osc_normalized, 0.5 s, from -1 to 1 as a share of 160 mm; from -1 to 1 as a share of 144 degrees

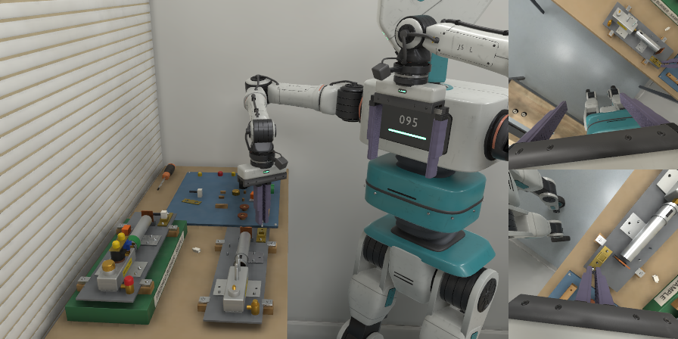R 338 -305 53, 0 0 -100, 97 -24 0, 8. L 291 78 324, 0 0 -100, 0 -100 0, 128. Base. Camera 1098 562 664, -60 -71 -37, -76 65 0

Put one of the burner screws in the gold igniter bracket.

[-0.003, -0.005, -0.043, 0.000, 0.000, 0.000, 0.99, 0.000, 0.000, 0.000, 0.000, 0.000, 0.000, -1.00, 0.000, 0.000, 0.000]
